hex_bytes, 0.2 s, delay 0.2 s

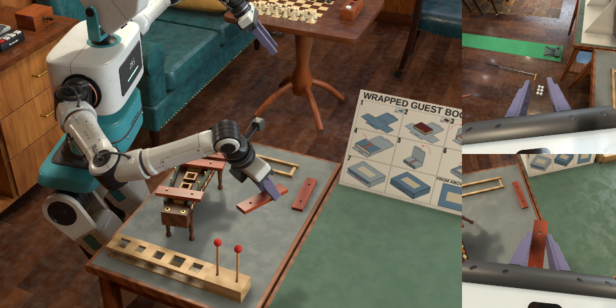R 88 986 1269, 41 85 33, 62 0 -79, 33. L 137 944 2030, 61 79 -5, -9 0 -100, 39. Base. Camera 1196, -1 57 82, 100 1 0

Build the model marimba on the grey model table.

7FB8097FC800800800D27800800800800800800B24800800760
